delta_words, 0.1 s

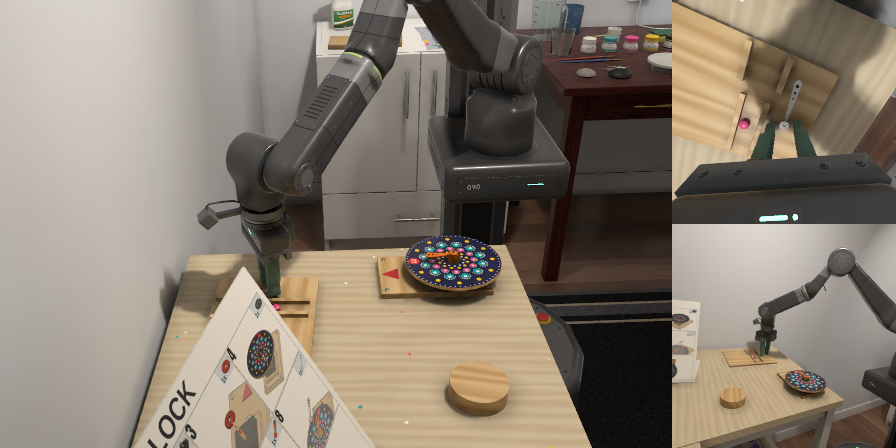R -129 661 929, 0 100 0, -41 0 91, 26. Camera 686, -2 51 86, 100 3 0

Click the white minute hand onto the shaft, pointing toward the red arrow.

R down 5
